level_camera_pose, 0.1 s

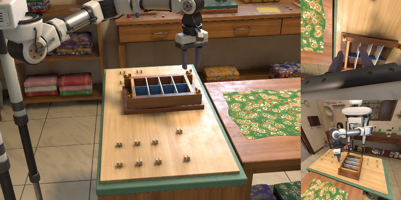R 137 546 1316, 1 100 0, -89 0 -45, 44. Base. Camera 743, -1 46 89, 100 2 0
R534636579501600500411500455044 B500500500

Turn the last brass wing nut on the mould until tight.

R527630578500600500411500455060
